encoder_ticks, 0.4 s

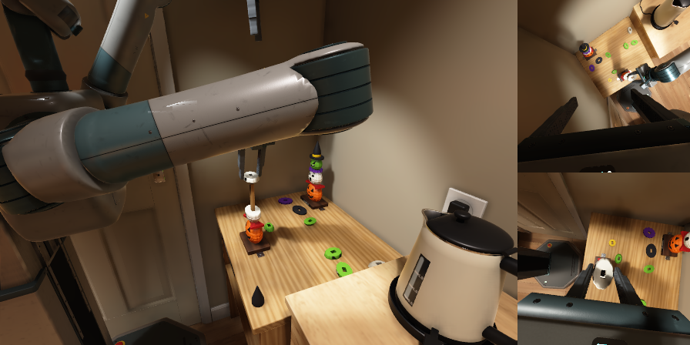R joints 104 26 -97 117 -80 66 4, 504 15 281, 2 30 -95, 100 -8 0, 50. L joints 152 -16 147 48 33 109 140, 612 180 713, 6 -3 -100, -48 -88 0, 128. Torso joints 713. Base. Camera 253 -659 577, 36 85 -38, 92 -40 -3
3231,2343,945,3377,1134,2799,2094,50,3775,1865,3717,2594,2422,3283,3636,128,713,0,0,2048

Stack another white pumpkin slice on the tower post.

3209,2342,930,3382,1103,2785,2102,44,3775,1865,3717,2594,2422,3283,3635,128,713,0,0,2048
